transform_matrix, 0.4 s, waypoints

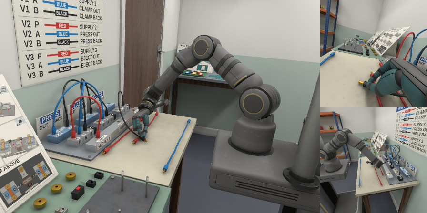R 443 31 19, -37 49 -79, 46 84 30, 0, tips 13 35 102, 14 46 104, 6 37 59. Base. Camera 173 791 402, 25 -92 -31, -96 -29 7
matrix: -0.809 0.459 -0.368 0.443 0.253 0.836 0.486 0.031 0.531 0.300 -0.792 0.019; gripper: 0.000; thumb: 0.013 0.035 0.102; index: 0.014 0.046 0.104; middle: 0.006 0.037 0.059
base: 0.000 0.000 0.000

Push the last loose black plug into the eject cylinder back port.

matrix: -0.806 0.452 -0.382 0.433 0.239 0.840 0.488 0.030 0.541 0.302 -0.785 0.015; gripper: 0.001; thumb: 0.013 0.030 0.104; index: 0.014 0.049 0.105; middle: 0.006 0.037 0.060
